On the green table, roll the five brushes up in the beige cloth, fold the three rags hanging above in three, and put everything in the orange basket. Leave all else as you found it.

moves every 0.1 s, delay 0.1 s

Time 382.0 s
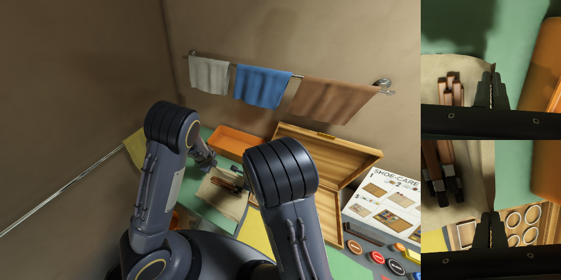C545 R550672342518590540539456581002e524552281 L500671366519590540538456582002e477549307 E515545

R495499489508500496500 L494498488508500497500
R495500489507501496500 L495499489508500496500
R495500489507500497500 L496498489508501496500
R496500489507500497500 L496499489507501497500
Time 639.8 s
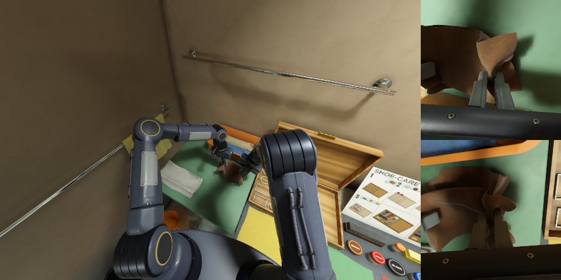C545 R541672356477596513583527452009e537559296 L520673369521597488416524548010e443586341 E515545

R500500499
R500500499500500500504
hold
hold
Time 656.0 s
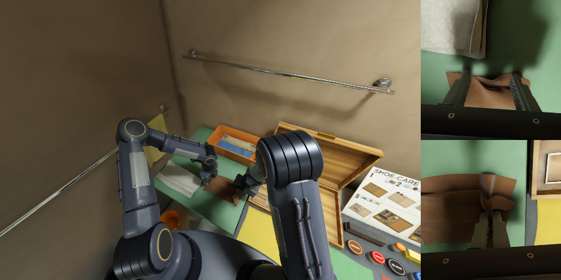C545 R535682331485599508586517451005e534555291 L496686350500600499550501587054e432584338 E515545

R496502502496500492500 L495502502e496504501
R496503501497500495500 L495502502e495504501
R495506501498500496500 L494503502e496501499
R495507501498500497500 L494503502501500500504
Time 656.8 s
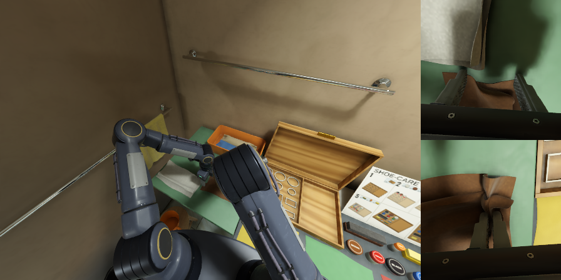C545 R532683334501600500587499450005e513563289 L493686353500600500550500587065e430584337 E515545

R499510499500500501500
hold
R499509499
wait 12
R499506499 L500502499
R500503499500500501510 L501502499
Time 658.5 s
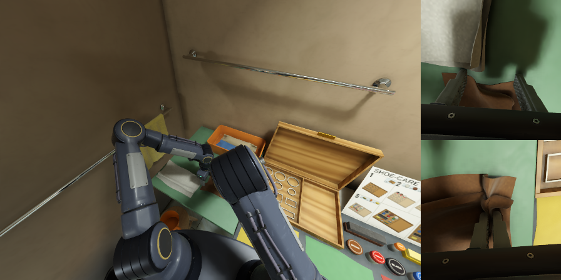C545 R532683334501600500587499450005e512564288 L493686353500600500550500587065e430584337 E515545

R500504498500500501504
R500505498501500501511
R501507498
R502507498500500501508
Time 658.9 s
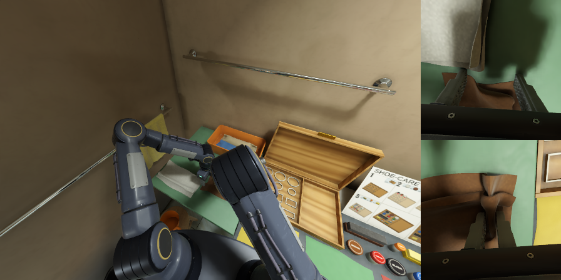C545 R532684333501600500587499450015e513564288 L493686352500600500550500587066e430584337 E515545

R502504498
R503503497500500501508
R505502496
R506502496500500500509
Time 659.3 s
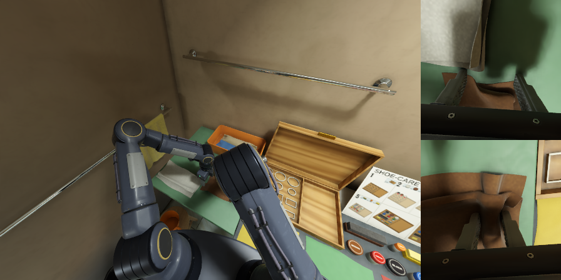C545 R533685333500600500587500450030e514564289 L493686352500600500550500587065e430584337 E515545

R507502495e501501503
R507502495500500500510e502500503
R508502494e505499503
R508502494500500501509e506499503
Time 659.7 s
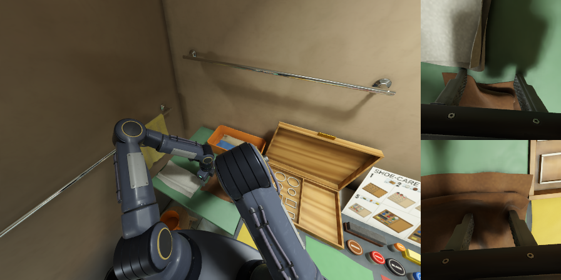C545 R535686331501600500587499450049e515564290 L493686352500600500550500587065e430584337 E515545

R507502495e505500503
R505502496e504500503
hold
hold
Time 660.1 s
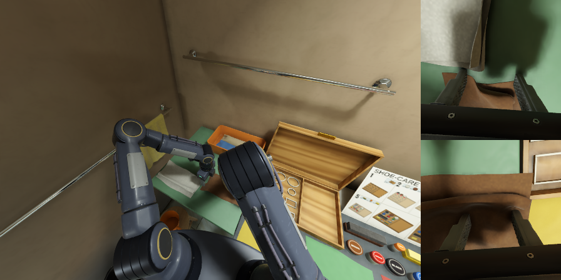C545 R537686330500600500587500450058e516563290 L493686352500600500550500587065e430584337 E515545

hold
R501499498 L500499499
R501495499 L500496499
R500492499 L500493499
R499491499 L500491499
R499491499 L499492498
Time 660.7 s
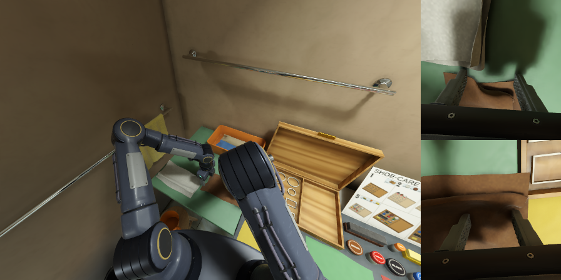C545 R537684330500600500587500450058e516562289 L493685352500600500550500587065e430583336 E515545

R500492499501499500500 L500493498500500500497
R501491498501492500500 L500492497
R500491497500484500497 L501491496
R499490495500480500500 L502491493
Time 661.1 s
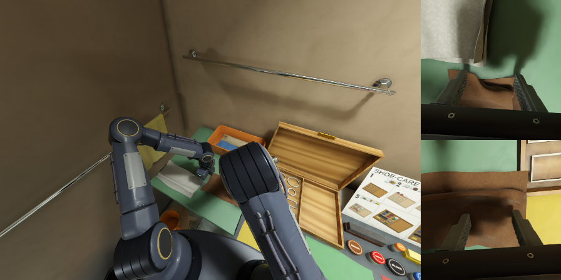C545 R537681330500600500589500454058e517559286 L493681352500600500550500587065e429581335 E515545

R499490493500480500500 L503490491500500500492
R499491491500480500500 L503490490
R498491491500480500497 L504491489500500500497
R498491491500480500500 L504492488
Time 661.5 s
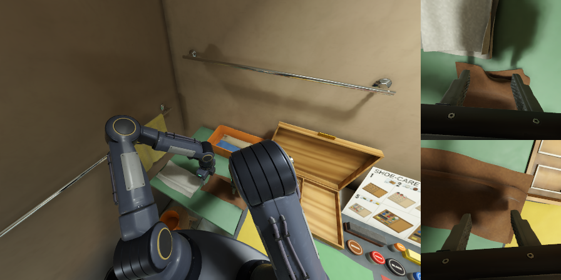C545 R536677327500600500598500481055e521555283 L493678349500600500550500587057e429578333 E515545

R498493490500480500500 L504493488500500500497
R499495490500480500500e506494494 L504495489
R499497492500480500496 L504496491
R499498493500481500500 L503498492
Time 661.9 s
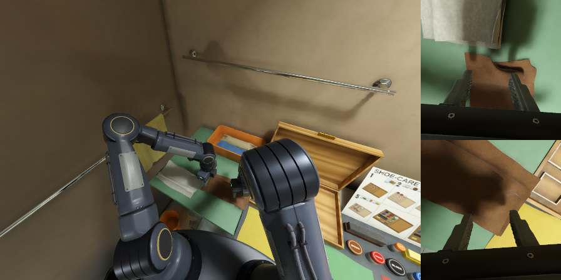C545 R535674324500600500599500511052e524551280 L495675344500600500550500587051e430575332 E515545

R499499494500481500500 L503499492500500500496e501501501
R499500494500481500500 L503500492e501503502
R499500494500481500497 L503500493
R500500494500482500500 L503500493
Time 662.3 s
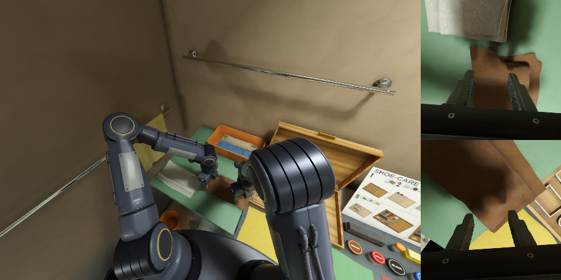C545 R534673322500600500592500539048e528549279 L496674341500600500550500587047e430575332 E515545

R500500494500481500500 L503500493500500500496
R499501494500481500500 L503500494
R499502495500481500497 L503501494
R500502495500482500500 L503501494
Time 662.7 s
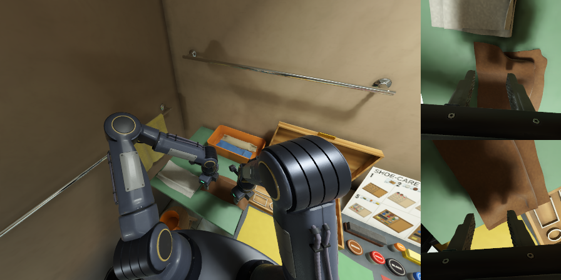C545 R534674320500600500578500563045e531548279 L497675339500600500550500587043e431575332 E515545

R500503495500482500500 L503502494500500500496
R500504495500481500500 L502502494
R500504496500482500500 L502503495
R499502497500489500500
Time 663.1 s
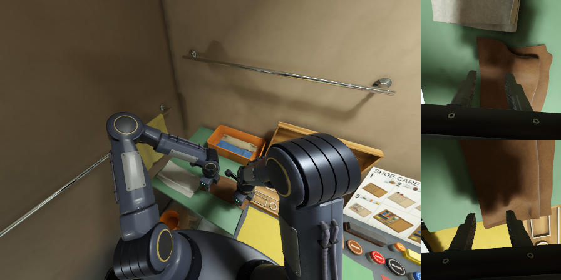C545 R534675318500600500558500581042e535548280 L498676337500600500550500587039e432575332 E515545

R500500498500496500497
R500499498500500500497
R500500499500501500497
R500500499
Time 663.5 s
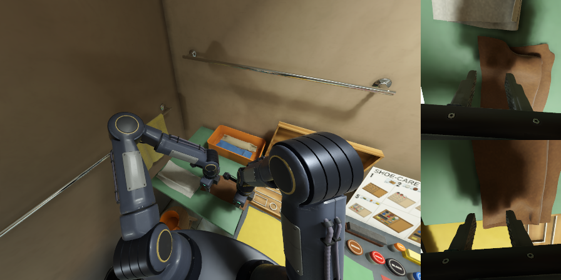C545 R534676317500600500550500587042e536548281 L499676337500600500550500587039e433575333 E515545

hold
hold
hold
R500504498501500500500 L501504498501500500500
R500508498502500499497 L501508498502500499503
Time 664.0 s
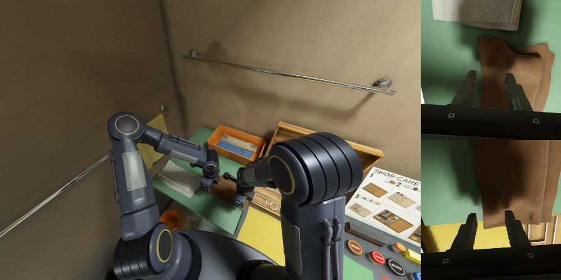C545 R534676317500600500550500587039e536548281 L499676337500600500550500587039e433575333 E515545

R500509497502500499500 L501509498502500499500
R499508497503500499500 L500508498502500499505
R500508498503500499500 L501508498502501499500
R500508498502500499497 L501507498502500499500
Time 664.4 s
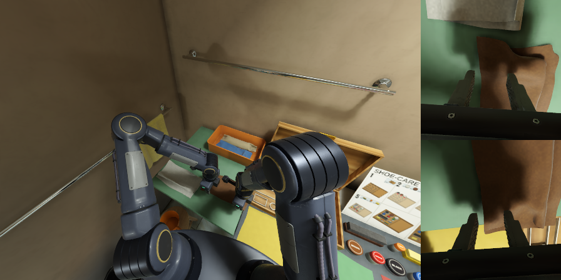C545 R533680317502600503550496586036e534549282 L499680336502600503550497587044e434576334 E515545

R500507498502500499500 L501507499503500499500
R500506499502500499500 L501507499
R500506499 L500506499501500499500
R500506499 L500505499
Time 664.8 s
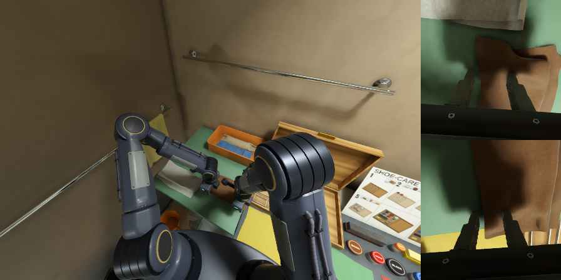C545 R533683316503600506550493586033e531551284 L499684336503600506550494586044e435577335 E515545

R500505499 L500505499
R500505499 L500505499
R501505499 L500504500
R501504499 L501503499
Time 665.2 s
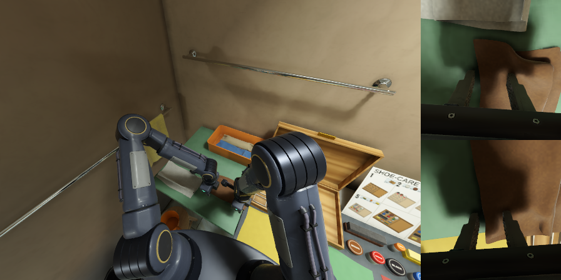C545 R533686316503600506550493586033e531553286 L499686336503600506550493586044e436579336 E515545

L501503499
R500502500 L501504499
hold
hold
